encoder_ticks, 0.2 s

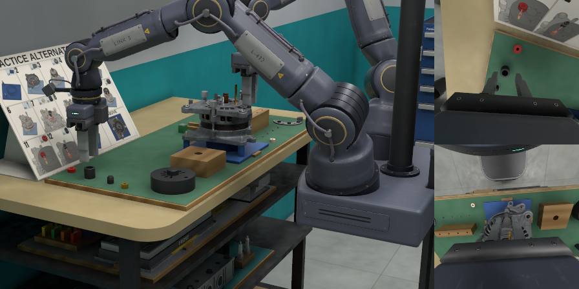R joints -26 28 21 103 -25 68 -122, 351 10 153, 0 0 -100, -1 100 0, 22. L joints 3 46 -16 62 -9 68 1, 590 348 67, 0 0 -100, 20 -98 0, 38. Torso joints 498. Base. Camera -387 1596 547, 44 -85 -28, -89 -46 1
1753,2363,2287,3224,1760,2819,664,22,2081,2569,1869,2756,1946,2825,2060,38,498,0,0,2048

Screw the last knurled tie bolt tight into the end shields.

1769,2368,2311,3224,1748,2824,560,0,2081,2569,1869,2756,1946,2825,2060,38,498,0,0,2048
